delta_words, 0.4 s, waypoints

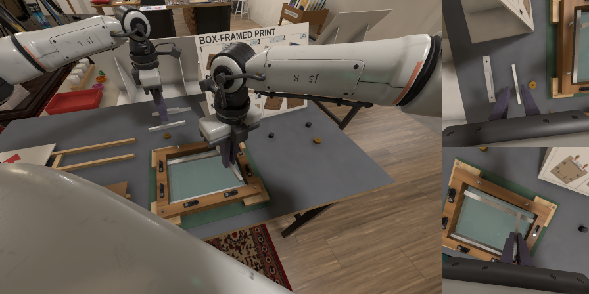R 21 376 263, 0 100 0, 87 0 49, 8. L -200 362 455, 0 100 0, 32 0 -95, 30. Base. Camera 422, 0 77 64, 100 0 0

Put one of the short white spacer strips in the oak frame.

R right 7 down 18 away 2 cw 9 close 1 L right 0 B500500500
